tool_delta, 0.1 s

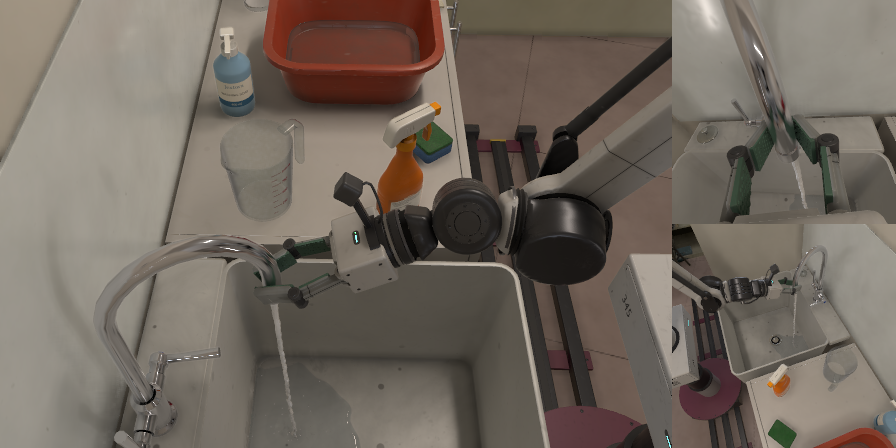R -84 640 412, -92 38 -12, -13 0 99, 19. Camera 1734, 0 79 62, 100 0 0

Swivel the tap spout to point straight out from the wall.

R496468494489500505493
